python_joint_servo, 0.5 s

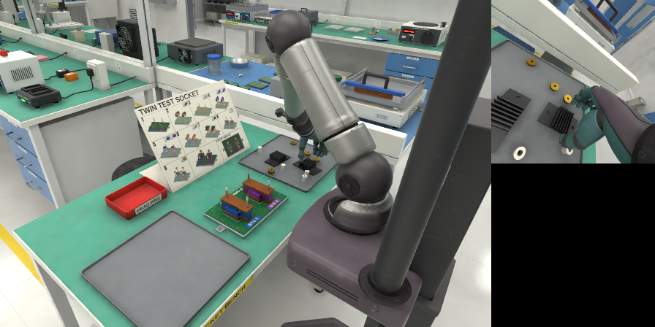R joints 11 44 -35 110 -33 18 97, 365 -367 61, 0 0 -100, -19 -98 0, 66, tips 15 7 124, 21 88 126, 4 88 125, -12 88 122, -28 90 109. Torso joints 675. Base. Camera -96 616 680, 52 -67 -53, -79 -62 1
arm.servo_j([0.188, 0.771, -0.616, 1.922, -0.579, 0.319, 1.698])
arm.gripper.move(0.066)
arm.move_thumb(0.015, 0.007, 0.124)
arm.move_index(0.021, 0.088, 0.126)
arm.move_middle(0.004, 0.088, 0.125)
arm.move_ring(-0.012, 0.088, 0.122)
arm.move_little(-0.028, 0.090, 0.109)
torso.move(0.675)
base.move(0.000, 0.000, 0.000)

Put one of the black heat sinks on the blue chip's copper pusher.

arm.servo_j([0.179, 0.815, -0.622, 1.920, -0.572, 0.288, 1.721])
